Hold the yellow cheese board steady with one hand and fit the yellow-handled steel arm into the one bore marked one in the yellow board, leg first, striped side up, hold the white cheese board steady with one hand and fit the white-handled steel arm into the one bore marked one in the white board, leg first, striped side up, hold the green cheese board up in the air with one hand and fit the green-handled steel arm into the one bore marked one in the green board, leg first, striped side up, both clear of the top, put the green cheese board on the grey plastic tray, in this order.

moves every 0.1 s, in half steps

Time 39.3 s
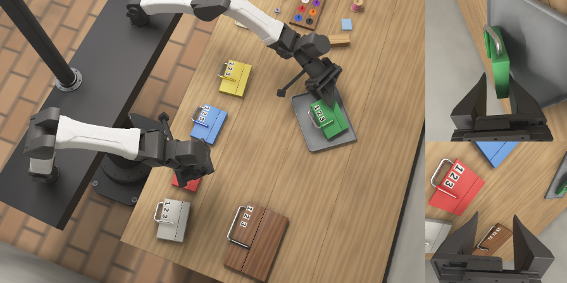C571 R480806347553585509580447529060 L581831387562551440475585546047

hold
hold
L504480492
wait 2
L502486512504500498500
L502488530514498502500
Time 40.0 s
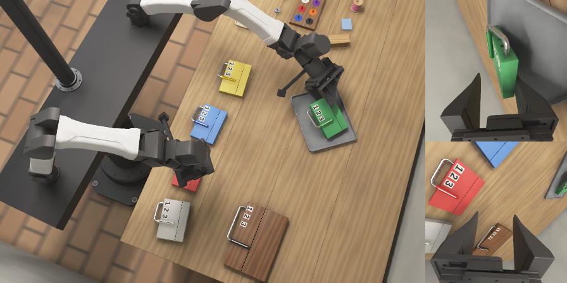C571 R480806347553585509580447529060 L581831388562551441475585547055

L496494530516500504500
L498492526514500504500
L498488528514500504500
L496482530516498504500
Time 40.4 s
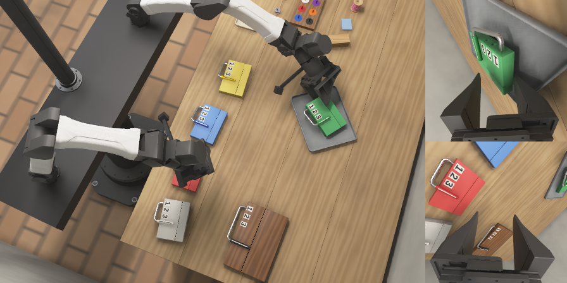C571 R480806347553585509580447529060 L577837393557564448468575557055

L492480534518498506500
L488480534520500508500
L494480524514500504500
L498480512
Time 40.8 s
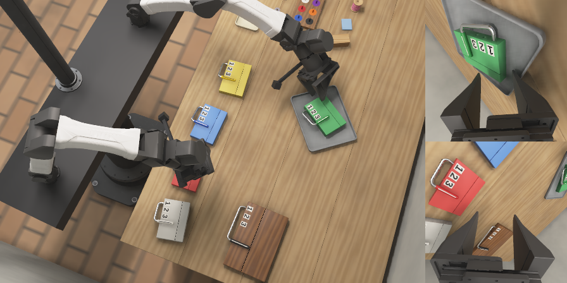C571 R480806347553585509580447529060 L574838399552574457463565567055

hold
hold
L502492504
L500488506500500500500
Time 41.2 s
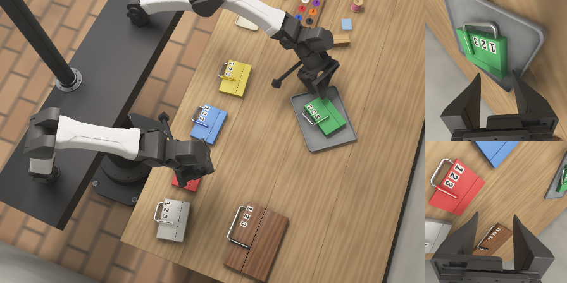C571 R480806347553585509580447529060 L574836400553574457463565566055

L498482506
L494476506
L486464508502500500500
L474454512504500502500
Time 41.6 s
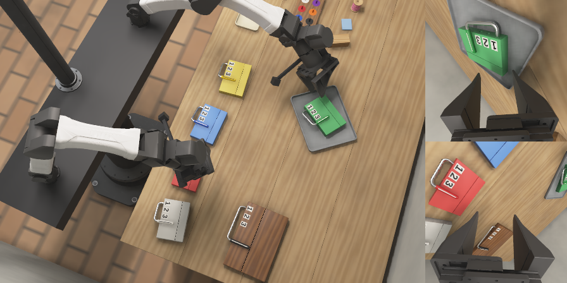C571 R480806347553585509580447529060 L573833400552574458463564567055

L456440521508498506500
L440432529512496510500
L426434535514496512500
L420438535514498512500
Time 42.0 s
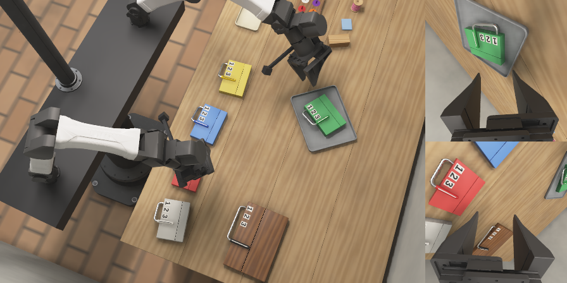C571 R480806347553585509580447529060 L563820405549579464459558570055

L416450535514498514500
L424456533514498512500
L438468527512498510500
L456478521508500506500
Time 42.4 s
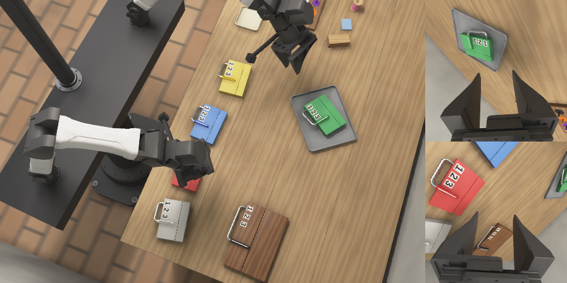C571 R480806347553585509580447529060 L549812411544585472453549574055

L476490510
L488496504
hold
hold
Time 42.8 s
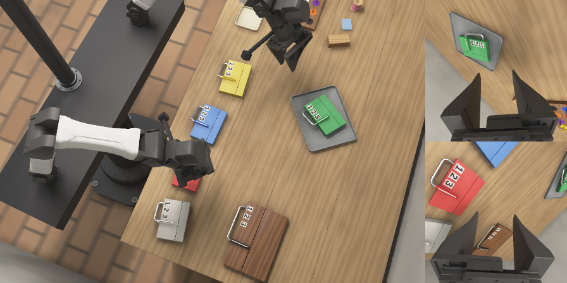C571 R480806347553585509580447529060 L547811413543586473453547575055

hold
hold
hold
hold
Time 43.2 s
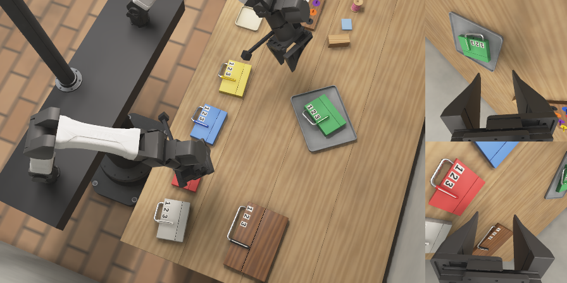C571 R480806347553585509580447529060 L546811413543586473453547575055

hold
hold
hold
hold
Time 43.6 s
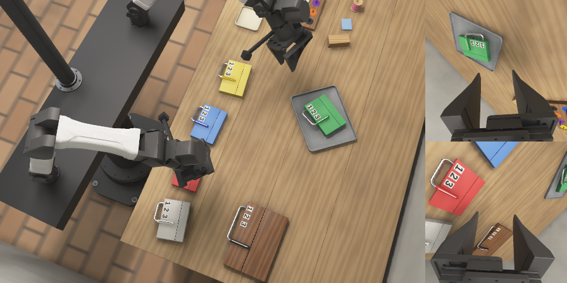C571 R480806347553585509580447529060 L546811413543586473453547575055

done
